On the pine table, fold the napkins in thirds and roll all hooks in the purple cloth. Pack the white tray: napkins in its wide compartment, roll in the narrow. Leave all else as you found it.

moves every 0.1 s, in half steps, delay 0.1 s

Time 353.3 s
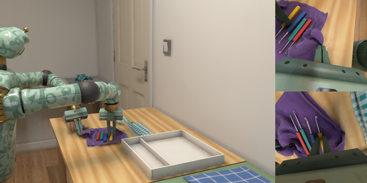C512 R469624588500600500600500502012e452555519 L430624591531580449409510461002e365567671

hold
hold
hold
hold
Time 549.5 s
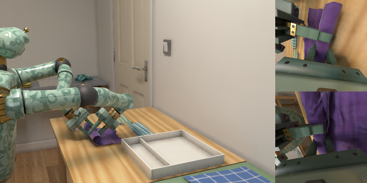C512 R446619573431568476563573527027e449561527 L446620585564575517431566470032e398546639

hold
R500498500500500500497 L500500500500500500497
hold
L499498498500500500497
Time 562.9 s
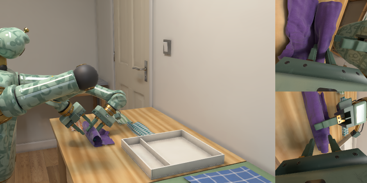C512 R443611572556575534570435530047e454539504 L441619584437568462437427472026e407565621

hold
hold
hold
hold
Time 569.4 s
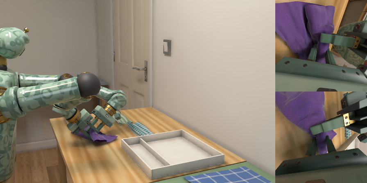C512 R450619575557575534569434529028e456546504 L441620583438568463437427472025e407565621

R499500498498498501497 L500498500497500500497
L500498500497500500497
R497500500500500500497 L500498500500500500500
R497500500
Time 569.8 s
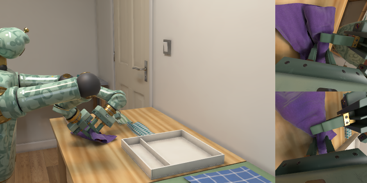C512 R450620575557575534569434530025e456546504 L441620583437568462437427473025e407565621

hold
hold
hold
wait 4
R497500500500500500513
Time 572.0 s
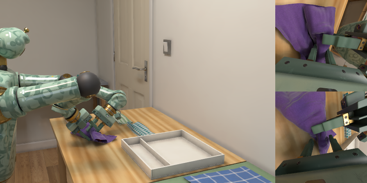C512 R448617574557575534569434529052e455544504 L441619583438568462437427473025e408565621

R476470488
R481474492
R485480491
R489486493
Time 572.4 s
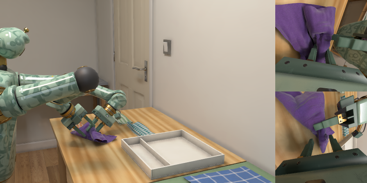C512 R444612572557575534569434529052e454540503 L441619583438568462437427473025e407565621

R492490496
hold
hold
hold
hold
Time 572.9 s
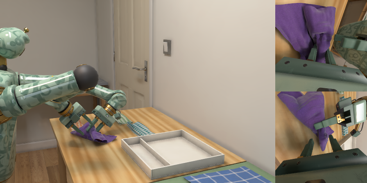C512 R443611572557575534569434529052e454539503 L441619583438568462437427473025e407565621

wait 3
R507492487500498503500
R515484473499498506500
R520482467501498507500
R521482466501498507500
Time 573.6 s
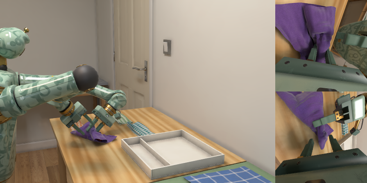C512 R445609568554577534571436530052e455538494 L441619583438568462437427473025e407565621

R523484464499498508500
R525486463497498510500
R528490458497498512500
R530492454498498514500 L498496501502500499500
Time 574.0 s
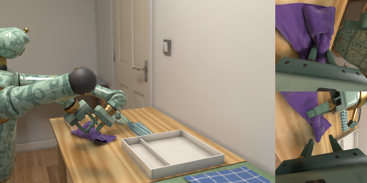C512 R450606560548581535575442532052e455539478 L441619583438568462437427473025e407565621

R533492451497498515500 L500494500
R534492453493498518500 L499492498500500497500
R533494457495498519500 L499490498502500496500
R531494461496498521497e481506449 L498488501502500496500
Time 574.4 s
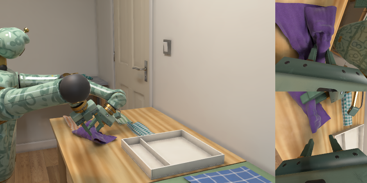C512 R457604550537587533581453535052e451542462 L441619583439570463436429472025e407563623

R526492465496498524500e482498461 L500484500502500493500
R524492472494498528497e489504473 L501480502503500490500
R523492474493498531497e494504482 L501472502505500486500
R522492476494498532497 L503466500507500482500
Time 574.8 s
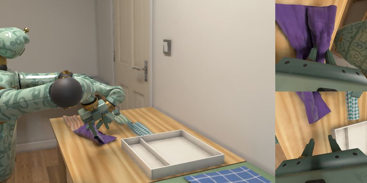C512 R463603543519593531588470538046e448542455 L441615584443574464432433471025e406559627

R518490478496500531497 L503462500510500480500
R514492482495500529497 L501458502510500480500
R510494487496498524497 L501458502508500478500
R507496492498498517497 L502460503508500478500
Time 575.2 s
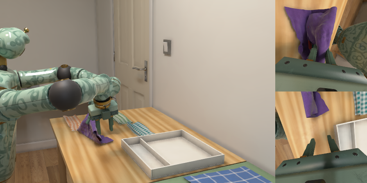C512 R467601539497596528592491539040e448543455 L442607584455584470423446467025e402551633

R502498496497500510496 L504460502508500478500
L503458500508500478500
R498498501497500502500 L504456502510500477500
L504456502510500477500
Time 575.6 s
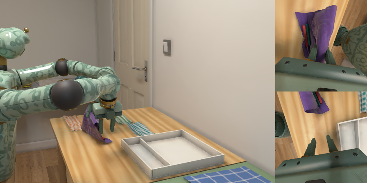C512 R467601538491596526592498539036e449543457 L443599584469592476415462464025e399544637

R500500500500500503500 L504458502508500478500
R499500498 L504460502508500478500
L503464500510500480500
L501470502508500481500
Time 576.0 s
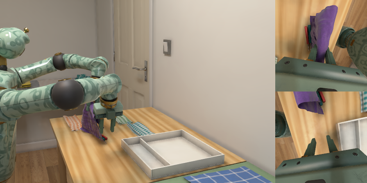C512 R468601538489596526592500540036e449543457 L444590585485597482410480461025e395537639

L501474502507500482500
L501476502508500484500
L500482500507500487500
L500488500504500489500
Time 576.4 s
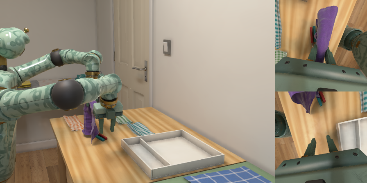C512 R468601539489596526592500540036e449543457 L445585585498599488408493461025e393532641

L500494500
hold
hold
hold
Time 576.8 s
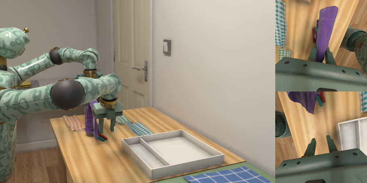C512 R468601539489596526592500540036e449543457 L445584585501599489408497460025e392532641

hold
hold
hold
hold
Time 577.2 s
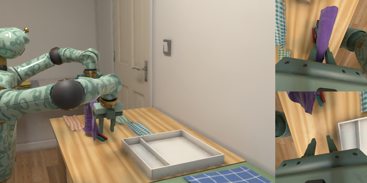C512 R468601539489596526592500540036e449543457 L445584585501599489408497460025e392532641

hold
hold
hold
hold
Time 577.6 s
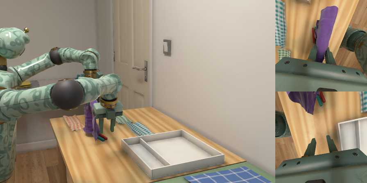C512 R468601539489596526592500540036e449543457 L445584585501599489408497460025e392532641

hold
hold
hold
hold
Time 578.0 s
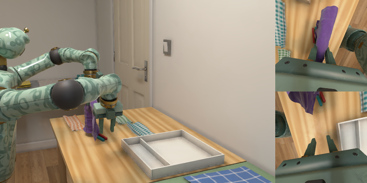C512 R468601539489596526592500540036e449543457 L445584585501599489408497460025e392532641

hold
hold
hold
hold
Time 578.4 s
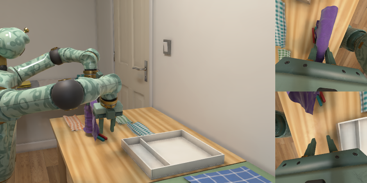C512 R468601539489596526592500540036e449543457 L445584585501599489408497460025e392532641

hold
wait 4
R497502502497500500500 L486492541
R495504506 L475484582
R493504513496500498500 L471482603
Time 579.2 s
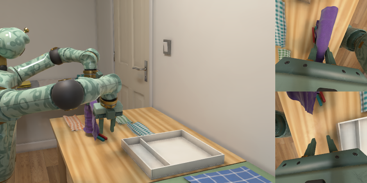C512 R467602539489596525592500540036e450543458 L443583590501599489408497460025e388532647

R492506516496500498500 L472482600
R490508520495500496500 L473482596
R488510524493500498500 L475484595
R484510532493498498500 L474486591
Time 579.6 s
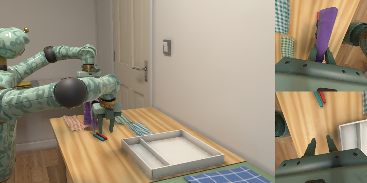C512 R466603543491597522592500539036e452542463 L438580612502599489408497460025e375531658

R485512539492496496503 L476486584
R483512553492494493500 L481486573e456490521
R482514565492490493505 L483488566
R480516576491486495500 L487492555
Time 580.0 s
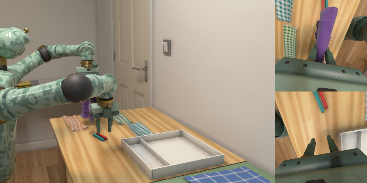C512 R463606553493599515590500543041e455541477 L433577629502599489408497461025e366530664

R480516582489484493500 L490494546
R480518582491484492500 L493496536
R480518576492484493503 L495496529
R482520565494486495500 L498496520
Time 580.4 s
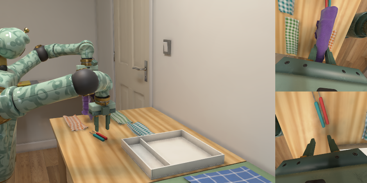C512 R459610570497600507585499553044e455541498 L431576638501599489408497461025e362530665

R485520552495490496500 L499498516
R488522540495494496500 L500498510502500499500
R489524531496494498500 L499498506
R490524526499494498500
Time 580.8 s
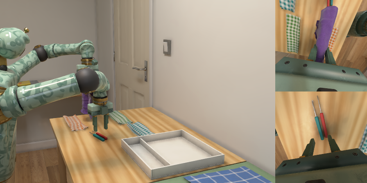C512 R456615580499600501581500559044e453543511 L432576641502599489408497460025e361530666

R492522522499496498500
R494518515
R495512509
hold
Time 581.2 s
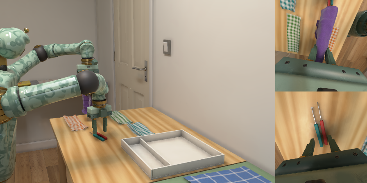C512 R455619584499600500580500560044e453546515 L431576642502599490408498460025e361530666

R498500501
hold
hold
hold
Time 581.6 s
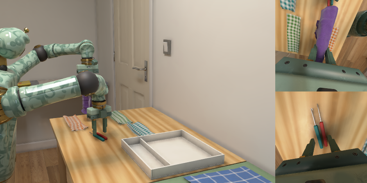C512 R455620585499600501580500560044e453546516 L431576641502599490408498461025e361530666

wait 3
R498502501
R498506501
R498508504
R498508504
R498508504
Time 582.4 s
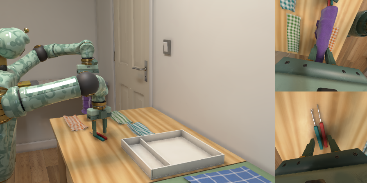C512 R454621586499600500580500560044e452547516 L431576641502599490408498461025e361530666

R498510504
R498510501
R497510500500498500496
R499510498
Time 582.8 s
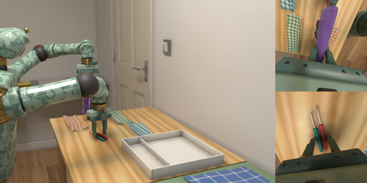C512 R454624586499600500580500561043e452549517 L431576641502599490408498461025e361530666

R500510500
R500508500
hold
hold
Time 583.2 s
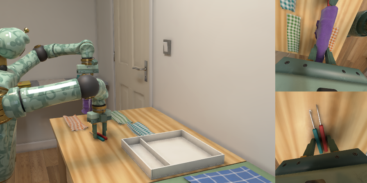C512 R454626586499600500579500561040e452550518 L431576641502599490408498461025e361530666

R499498498499500498497
hold
hold
R497498500500500500497
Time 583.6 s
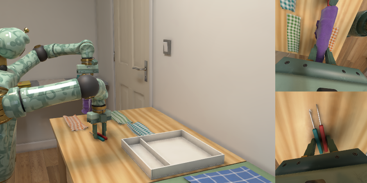C512 R454626586500600500579500561037e452550518 L431576641502599490408498460025e361530666

hold
hold
R500498500500500500497
hold
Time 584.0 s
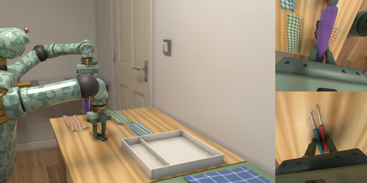C512 R454626586500600500579500561031e452550518 L431576641502599490408498460025e361530666

R500500500500500500497
R499500498
R499498498502500499497
hold
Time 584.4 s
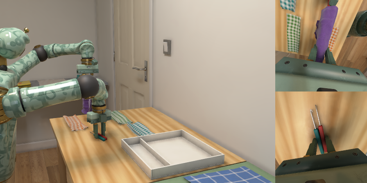C512 R454626586500600500579500561025e452550518 L431576641502599490408498460025e361530666

R500498500500500500497
hold
hold
hold
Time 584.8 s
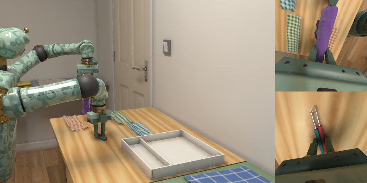C512 R454626586500600500579500561025e452550518 L431576641502599490408498461025e361530666

hold
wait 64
R499496498
R499484498
R499472498
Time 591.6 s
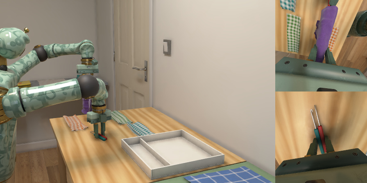C512 R454625586500600500579500561025e452549518 L432576641502599490408498461025e361530666

R499470498
R499476498
R500484490500502500500
R502490476500504500500 L500498497
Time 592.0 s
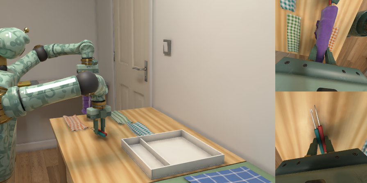C512 R454620585500600500579500561025e452546516 L431576641502599490408498461025e361530666

R504494454500506500500 L505498494
R507496437500508500500 L513498485
R509496420500510500500e514482426 L525500473500500497500
R512496407500512500500 L535502463502500496500
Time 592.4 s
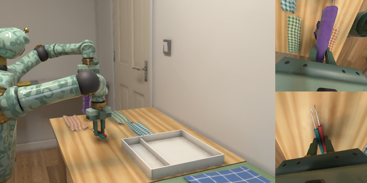C512 R456619573500600500583500556025e455543504 L435576639502599490408498460025e365530664

R510496399500514500500 L544502453504500495500
R510498396498514501500 L554502443504500495500
R510498399498514501500 L559502436502500493500
R511498403498512501500 L563504434502500493500
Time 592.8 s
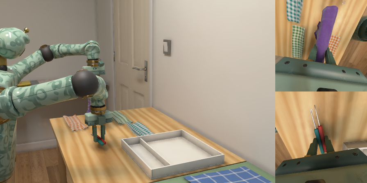C512 R458619552500600501588500548025e456541483 L446577627506600492408502461025e376530657

R508498413498510501500 L564502433503500490500
R507498424499508498500 L563504431503500490500
R503500442499508498500 L558504435502500493500
R501502456 L553504441502500493500
